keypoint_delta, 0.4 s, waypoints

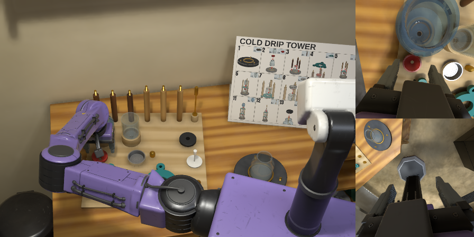R 443 969 778, 0 100 0, 96 0 -28, 94. L -221 1312 1060, 0 98 20, 100 0 2, 68. Base. Camera 1377, 2 74 67, 100 -2 0

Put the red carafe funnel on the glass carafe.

R501500500 L495540502500499500500499500 B500500500
